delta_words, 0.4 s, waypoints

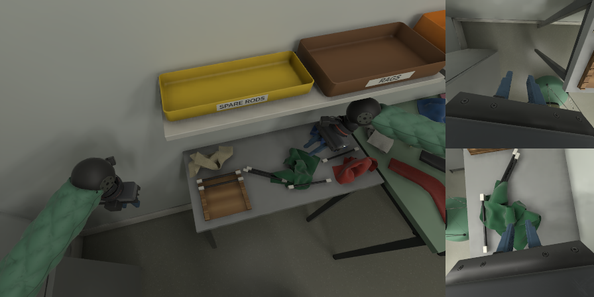R 305 667 402, -51 86 -10, -32 -7 95, 24. L -309 645 198, 0 100 0, 100 0 4, 31. Base. Camera 748, -2 85 52, 100 3 0

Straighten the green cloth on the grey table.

R right 3 down 2 near 34 tipaway 1 cw 2 tipright 10 close 6 L right 0 B500500500
